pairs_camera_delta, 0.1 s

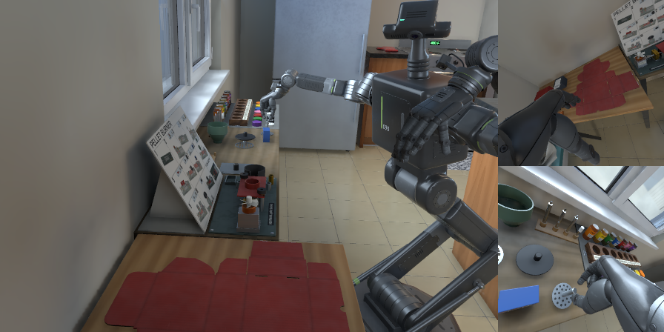R 89 -235 2116, -2 93 36, -80 -23 56, 9, tips 15 29 125, 15 64 125, 6 44 74, -10 40 66, -22 39 59. L 359 -30 918, -2 93 36, 96 -8 27, 96, tips 15 12 123, 21 -106 124, 4 -106 125, -13 -107 122, -28 -104 102. Base. Camera 630, 2 -93 -36

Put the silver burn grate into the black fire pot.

R: position x=+0 y=+15 z=+7 grip=+1 thumb thumb_x=+0 thumb_y=+0 thumb_z=+0 index index_x=+0 index_y=+1 index_z=+0 middle middle_x=+0 middle_y=+0 middle_z=-1 ring ring_x=+0 ring_y=+0 ring_z=+0 little little_x=+0 little_y=+0 little_z=+0 | L: position x=+0 y=+0 z=+0
